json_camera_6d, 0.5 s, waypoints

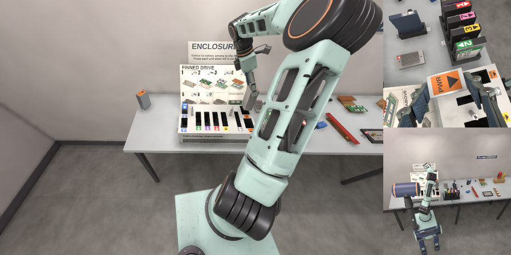R 303 -198 689, 44 62 65, -2 73 -68, 65. Base. Head -9 53. Camera 689, 0 -61 -80
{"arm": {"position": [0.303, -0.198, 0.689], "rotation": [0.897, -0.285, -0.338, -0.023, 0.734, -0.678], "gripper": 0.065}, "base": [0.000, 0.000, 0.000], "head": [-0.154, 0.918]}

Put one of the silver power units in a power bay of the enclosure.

{"arm": {"position": [0.303, -0.182, 0.722], "rotation": [0.891, -0.296, -0.344, -0.013, 0.742, -0.671], "gripper": 0.056}, "base": [0.000, 0.000, 0.000], "head": [-0.154, 0.918]}
